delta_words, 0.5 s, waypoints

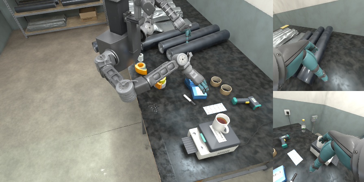R 350 804 741, 34 93 16, 59 -7 -81, 96, tips 15 -12 123, 21 106 124, 4 106 125, -13 107 122. L 416 866 1356, 30 94 -16, -41 -2 -91, 96, tips 15 12 123, 21 -106 124, 4 -106 125, -13 -107 122. Base. Camera 1914, -4 75 66, 100 5 0

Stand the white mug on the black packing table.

R left 1 near 1 tipaway 0 L left 1 down 1 near 1 tipaway 0 B517519556
